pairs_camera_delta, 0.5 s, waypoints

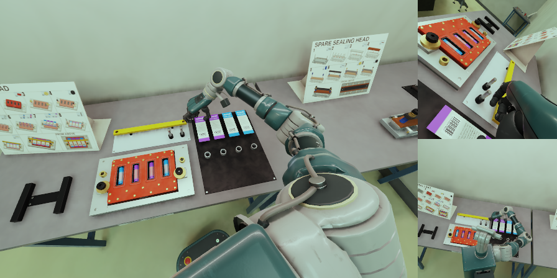R -51 -81 745, -2 57 82, -97 20 -17, 33, tips 15 13 112, 15 80 112, 6 43 74, -10 40 66, -21 39 60. Base. Head -30 56. Camera 1541, 0 -55 -83

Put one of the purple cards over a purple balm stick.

position x=+16 y=-3 z=+40 rotation rx=+0.5 ry=+1.2 rz=+2.1 grip=+1 thumb thumb_x=+0 thumb_y=+0 thumb_z=-1 index index_x=+0 index_y=+1 index_z=-1 middle middle_x=+1 middle_y=+0 middle_z=+0 ring ring_x=+0 ring_y=+1 ring_z=+0 little little_x=+1 little_y=+0 little_z=+0 | base forward=+0 left=+0 turn_left=+0.0 | head pan=+0.2 tilt=-0.1
